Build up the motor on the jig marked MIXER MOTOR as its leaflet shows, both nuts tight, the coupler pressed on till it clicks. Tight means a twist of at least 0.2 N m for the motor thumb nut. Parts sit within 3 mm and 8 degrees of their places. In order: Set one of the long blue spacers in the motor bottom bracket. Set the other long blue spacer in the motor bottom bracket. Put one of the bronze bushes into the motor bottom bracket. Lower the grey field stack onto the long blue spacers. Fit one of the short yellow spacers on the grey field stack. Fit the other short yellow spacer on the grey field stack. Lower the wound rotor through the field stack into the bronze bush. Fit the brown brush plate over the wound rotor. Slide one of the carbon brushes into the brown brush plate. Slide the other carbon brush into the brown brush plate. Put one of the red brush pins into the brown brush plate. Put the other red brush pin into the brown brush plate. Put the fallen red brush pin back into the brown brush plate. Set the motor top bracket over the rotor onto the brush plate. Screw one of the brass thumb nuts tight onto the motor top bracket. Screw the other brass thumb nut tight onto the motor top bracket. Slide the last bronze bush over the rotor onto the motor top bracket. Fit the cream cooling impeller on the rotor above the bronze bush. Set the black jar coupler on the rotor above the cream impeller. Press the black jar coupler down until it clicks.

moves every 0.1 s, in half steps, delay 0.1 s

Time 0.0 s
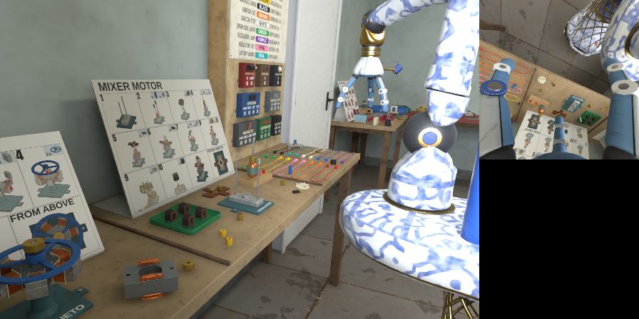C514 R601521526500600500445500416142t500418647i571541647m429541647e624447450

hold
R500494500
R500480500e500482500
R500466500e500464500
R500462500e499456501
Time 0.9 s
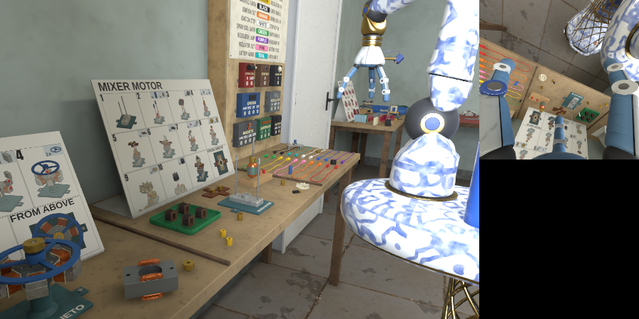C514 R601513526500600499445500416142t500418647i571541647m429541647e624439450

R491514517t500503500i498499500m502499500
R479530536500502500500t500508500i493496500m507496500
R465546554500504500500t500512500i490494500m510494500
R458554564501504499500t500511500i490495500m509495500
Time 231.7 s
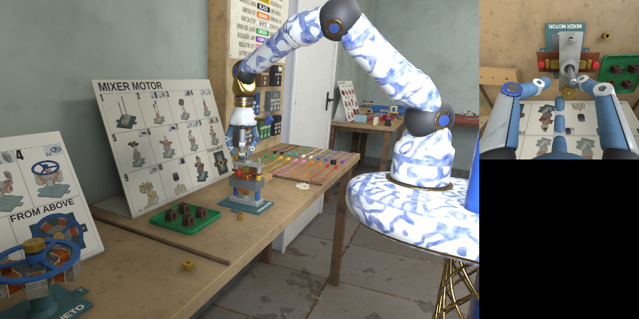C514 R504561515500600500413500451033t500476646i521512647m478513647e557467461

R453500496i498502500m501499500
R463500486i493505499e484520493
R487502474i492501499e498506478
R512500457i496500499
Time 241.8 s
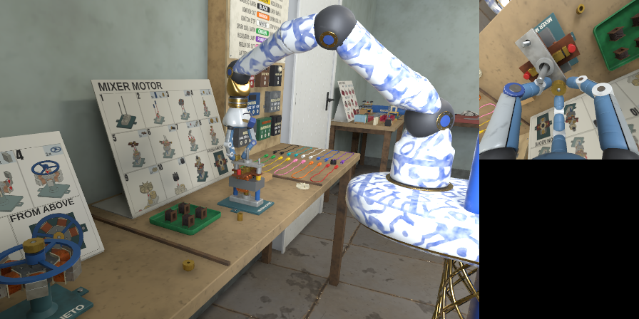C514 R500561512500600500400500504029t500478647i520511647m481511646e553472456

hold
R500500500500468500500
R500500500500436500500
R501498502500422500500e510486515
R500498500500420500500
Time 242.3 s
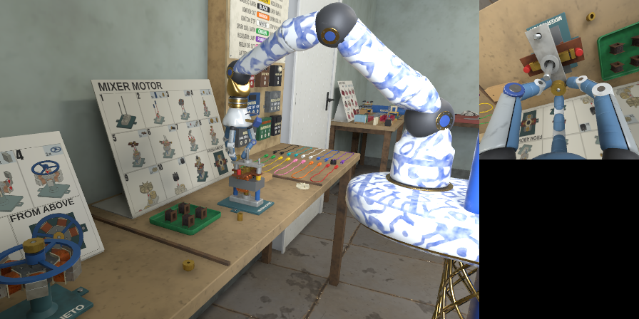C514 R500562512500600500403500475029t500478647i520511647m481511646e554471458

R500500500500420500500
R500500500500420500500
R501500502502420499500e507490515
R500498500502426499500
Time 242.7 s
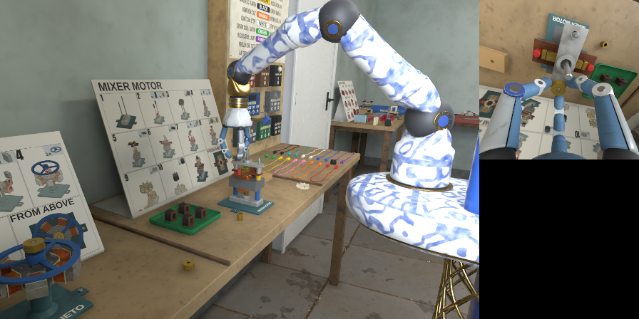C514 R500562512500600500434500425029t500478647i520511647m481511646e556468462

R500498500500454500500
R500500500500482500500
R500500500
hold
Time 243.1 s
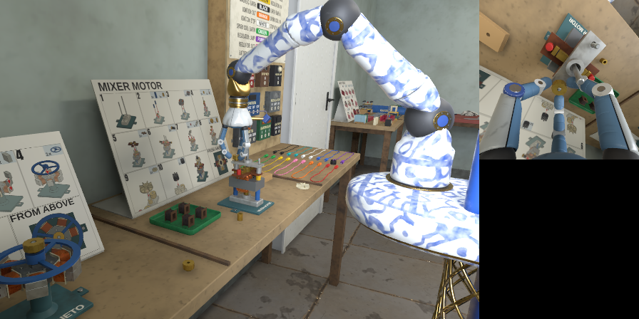C514 R500562512500600500458500409029t500478647i520511647m481511646e557466464

hold
hold
Rt500506500i495498500m504498500
hold
Rt500506500i495497500m504498500
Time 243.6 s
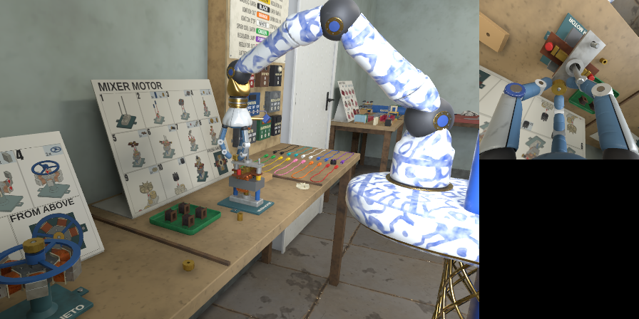C514 R500561512500600500458500409025t500480647i518510647m482510646e557466464

Rt500501499i495497500m504498500
Rt500503499i498498499m501499500
Rt500510496i489493494m510494495
Rt500518491i480488487m519489488
Rt500523488i475485482m525486483
R500500500500512500500m523486484
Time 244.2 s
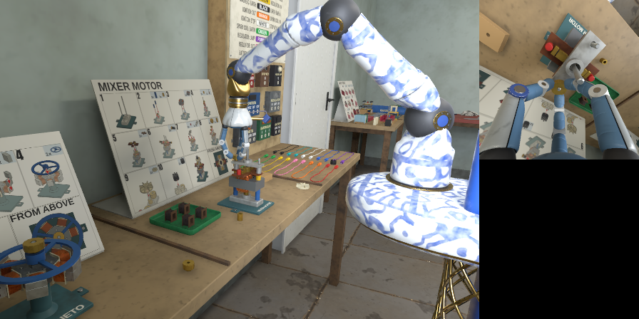C514 R500562512500600500457500410018t500483647i515509647m486509646e557466464

R500498500500536500500t500521489
R500498500500552500500
R502498499498556501500m520484485e492510483
R502498499498556501500i473488483m519483485
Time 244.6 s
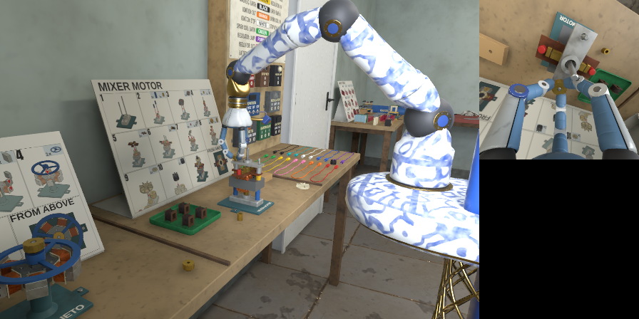C514 R499562512500600500435500424018t500483647i517506646m488511645e556467463

R503498498500558500500i472490483m517482486
R502498496500550500500i470492483
R502498496500534500500i469494483m514480487
R499498498500524500500
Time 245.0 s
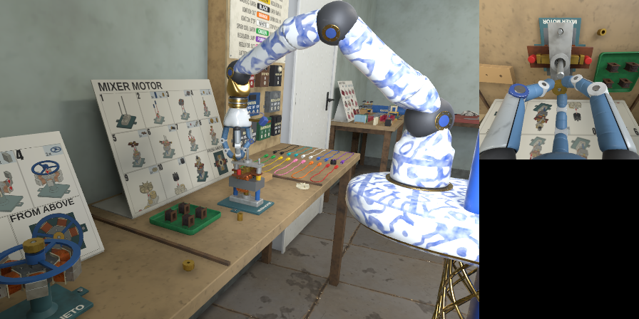C514 R500562512500600500413500450017t500483647i517503646m489512645e555469460

R499498498500520500500i471497484m516477485
R499498498500520503500t501521488i471499484m515476485
R499498498500520503500
R498498501500520500500t501521488i470501484m514474485
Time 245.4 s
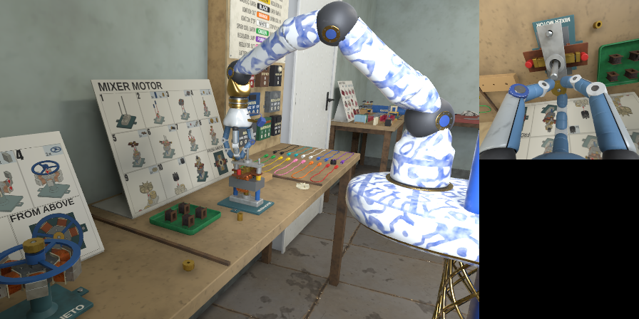C514 R500562512500600500406500465017t500484647i516502645m489513645e554470459

R497498500500520500500
R497498500500520500500t501520489i470503485m513472485
R500500500500500500500t501520489i470504485m513471485
Rt501520489i470505485m512470484
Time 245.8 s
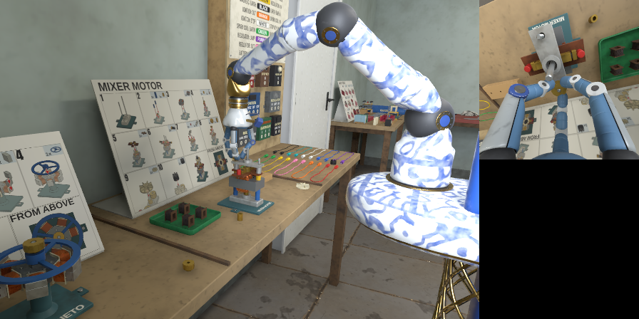C514 R500562512500600501403500478017t500484646i516501645m489513645e554470458

Rt501520489i470506485
Rt501520489i470506485
Rt501520489
Rt501519490i472502486m515474485
Rt501509496i487500495m508488494
Rt500499500i501500500m501500500
Rt500499500i501501500m499500500
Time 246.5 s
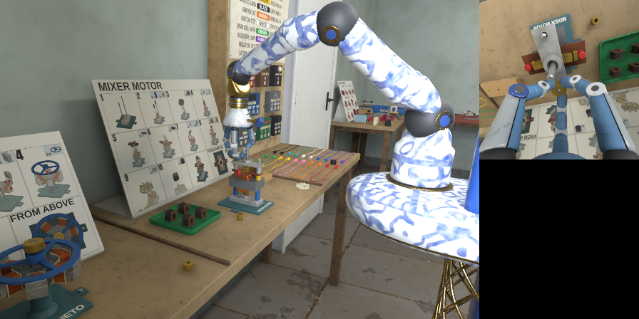C514 R500562512500600501404500473017t500484646i516502645m489513645e554470458

Rt500498500i501502500m498500500
Rt500498500i500503500m497500500
Rt500497500i502503500m496501500
Ri502503500m496501500
Ri502503499m498500500
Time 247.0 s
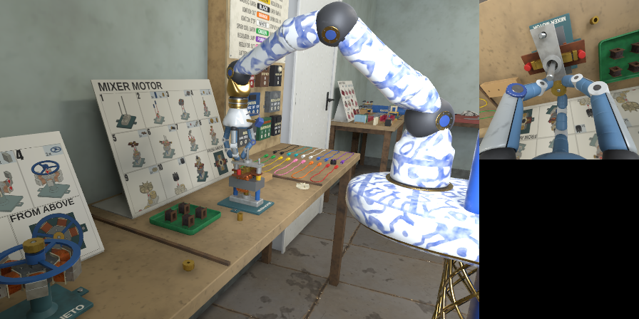C514 R500562512500600501403500474023t500480647i518503646m487514646e554470458

Ri501503500m499499500
Rt500499500i500504501m498497501
Ri500504502
Ri500504501m498498501
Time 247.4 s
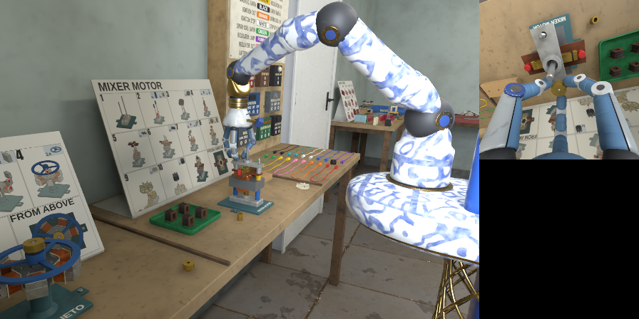C514 R500562512500600501403500474027t500478647i520507645m483514646e554470458

Rm498499500
Rm499499500
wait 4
R502500499
hold
hold
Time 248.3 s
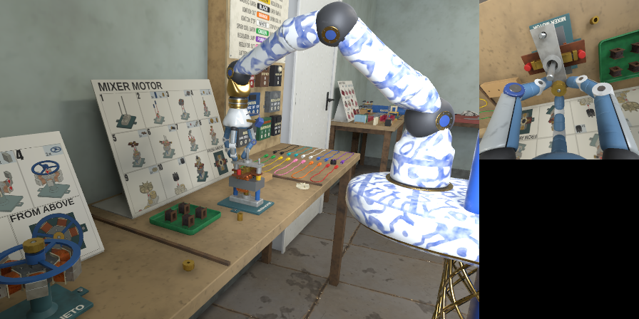C514 R500562512500600501403500474029t500478647i520511647m481512647e554470458

R500474500t500499500i500501500m499500500
R499448496t500495500i504503500m495502500
R495430478
R489432455
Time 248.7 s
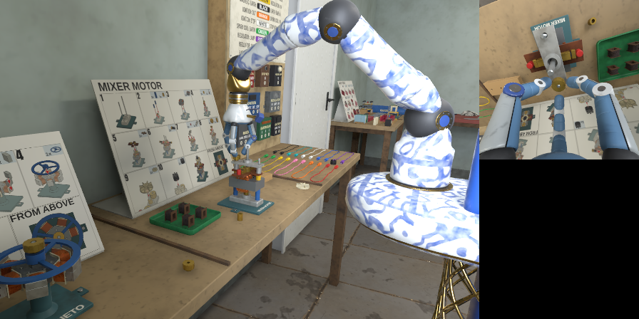C514 R500557512500600501403500474031t500476647i520511647m480512647e556468458

R484462426500502500500e518488458
R479500407500504500500e509502447
R477526398e504510448
R479536399499504498500e504514451
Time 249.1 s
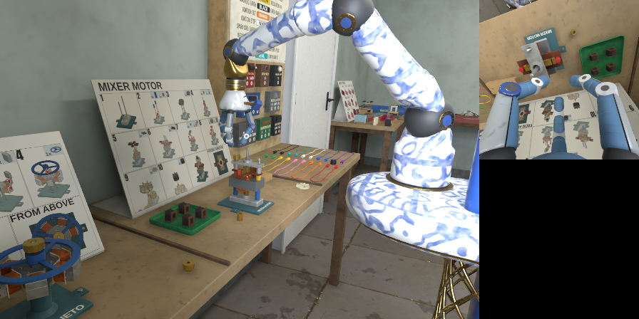C514 R497549497500600501403500476039t500473647i524513647m476514647e560465450

R480538401498504501500e503518452
R478538399498504501500e503520452
R478536399e499522454
R478536399500504500500e498524456
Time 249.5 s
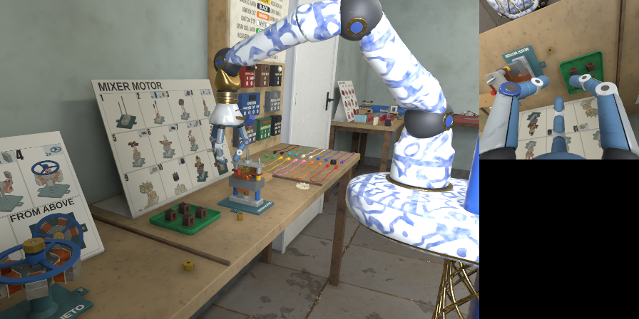C514 R492557476500600501402500478039t500473647i524513647m476514647e560469440

R478536399e499528457
R478536399498504501500e498532458
R478536399e496534460
R478536399498504501500e496538463
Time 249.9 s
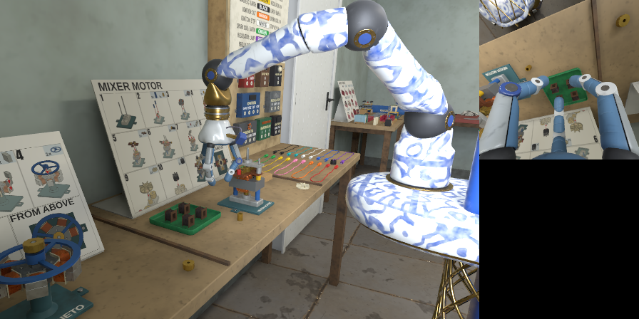C514 R487564455500600501402501481039t500473647i524513647m476514647e560475430

R480536401e495540465
R478536399498504501500e494544467
R478536399e491548469
R480540401498504501500e490552472
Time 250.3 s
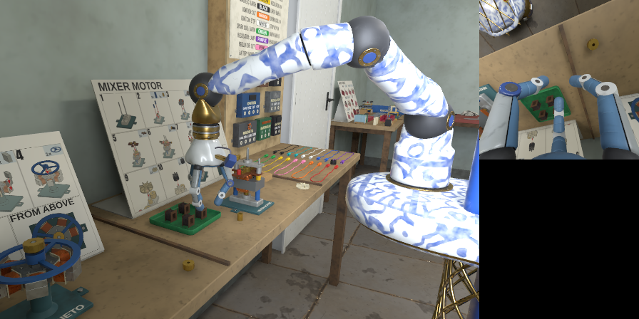C514 R482572433500600501401501484039t500473647i524513647m476514647e558484422

R482546410e487556477
R484550426498502501500e486556483
R488550453498502501500
R494544477
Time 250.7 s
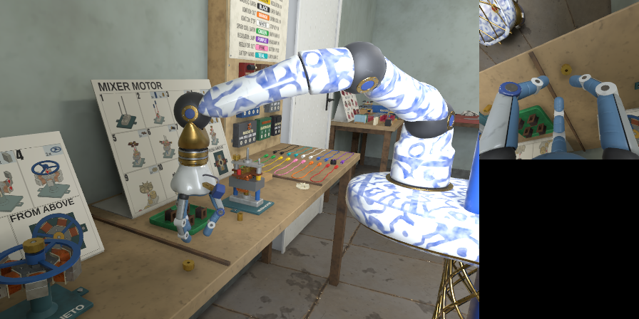C514 R478580416501600501401501486039t500473647i524513647m476514647e556496417

R498526494
hold
hold
hold
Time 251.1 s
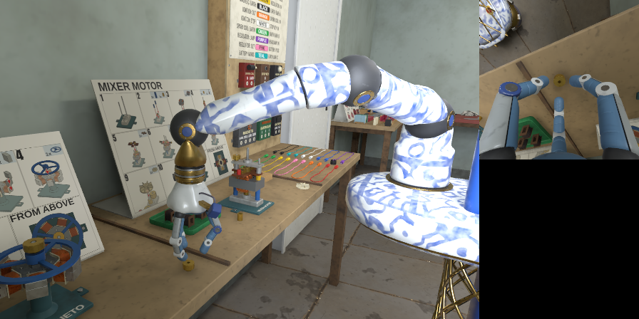C514 R477588411500600500401500487039t500473647i524513647m476514647e554500417

hold
hold
hold
R497514502
R492528506
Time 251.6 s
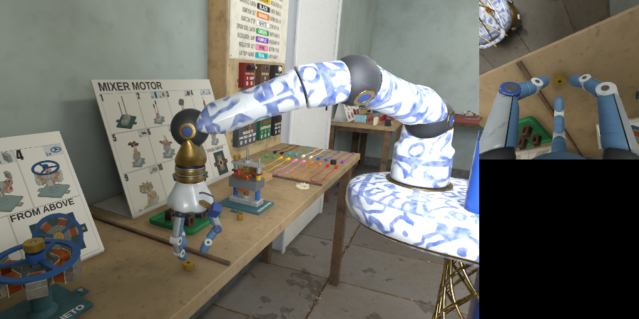C514 R477588411500600500401500487039t500473647i524513647m476514647e554500417

R492536506500502500500
R497534502
R500526500
R501518502
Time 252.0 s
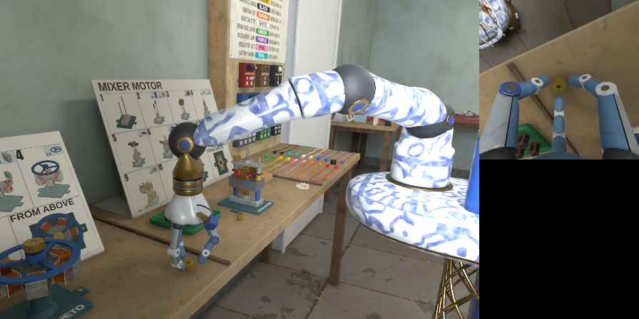C514 R476595412500600500401500488039t500473647i524513647m476514647e552505418

R500510503
hold
R500500500
hold
Rt500504500i497499500m502499500
Rt500506500i496498500m504498500
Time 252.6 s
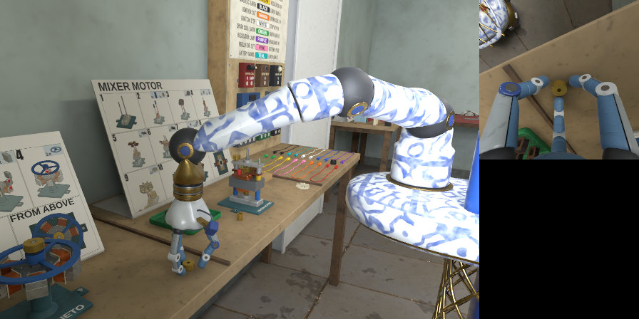C514 R476597412500600500401500488039t500473647i524513647m476514647e552506418

Ri496498500m504498500
Rt500506500i496497500m504498500
Rt500506500i496497500m504498500
Rt500506500i496498500m504498500
